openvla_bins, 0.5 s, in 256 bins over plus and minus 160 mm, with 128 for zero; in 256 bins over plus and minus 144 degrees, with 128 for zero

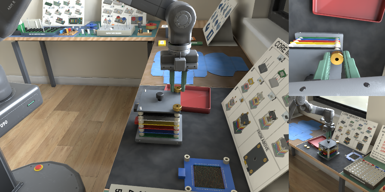R 109 -28 757, 4 86 50, 100 -2 -5, 23. Base. Camera 1241, -4 -86 -50

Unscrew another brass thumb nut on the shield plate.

128 128 128 126 79 99 33 128 128 128
